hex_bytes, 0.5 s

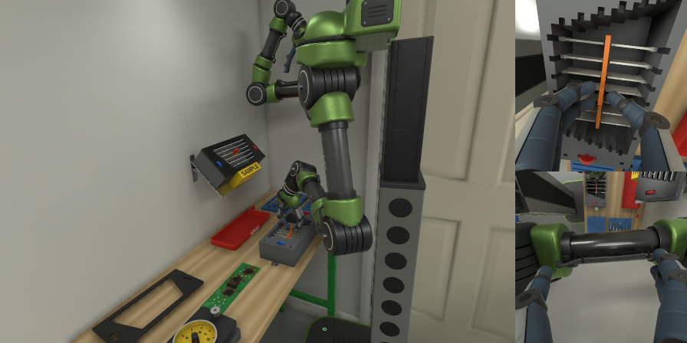R 194 -42 1221, 0 100 0, -92 0 40, 126, tips 0 -75 146, 12 74 147, -12 74 147. L 93 549 976, 7 100 -4, -87 8 49, 14, tips 0 16 146, 12 -16 147, -12 -15 147. Base. Camera 1471, -2 31 95, 100 7 0

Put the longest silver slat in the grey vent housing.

8067FC7FE8008008000008008008008008008008008008004C694765A800800800F578007A37E98008497EA8008357F4800800800
